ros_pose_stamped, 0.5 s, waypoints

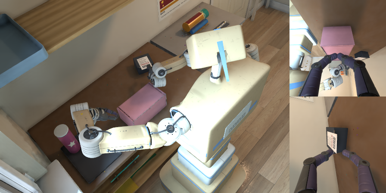R 568 -92 99, 80 -36 -47, -43 19 -88, 24, tips 0 -20 146, 0 20 147. L 413 307 187, 0 -67 -74, 100 0 0, 0, tips 0 6 146, 0 -7 146. Base. Camera -313 601 1259, 51 -36 -79, -69 -72 -12
right_pose: {position: {x: 0.5675, y: -0.0921, z: 0.0989}, orientation: {x: -0.465, y: 0.720, z: -0.432, w: 0.280}}
right_gripper: {position: 0.0237}
right_thumb: {thumb_x: 0.0000, thumb_y: -0.0203, thumb_z: 0.1459}
right_index: {index_x: 0.0000, index_y: 0.0201, index_z: 0.1466}
left_pose: {position: {x: 0.4131, y: 0.3065, z: 0.1867}, orientation: {x: 0.661, y: 0.659, z: -0.254, w: 0.253}}
left_gripper: {position: 0.0000}
left_thumb: {thumb_x: 0.0000, thumb_y: 0.0060, thumb_z: 0.1455}
left_index: {index_x: 0.0000, index_y: -0.0075, index_z: 0.1465}
base: {forward: 0.0000, left: 0.0000, turn_left: 0.000}

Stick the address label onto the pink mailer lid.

right_pose: {position: {x: 0.6030, y: -0.1088, z: 0.0832}, orientation: {x: -0.465, y: 0.720, z: -0.432, w: 0.280}}
right_gripper: {position: 0.0239}
right_thumb: {thumb_x: 0.0000, thumb_y: -0.0204, thumb_z: 0.1460}
right_index: {index_x: 0.0000, index_y: 0.0196, index_z: 0.1467}
left_thumb: {thumb_x: 0.0000, thumb_y: 0.0038, thumb_z: 0.1445}
left_index: {index_x: 0.0000, index_y: -0.0043, index_z: 0.1453}
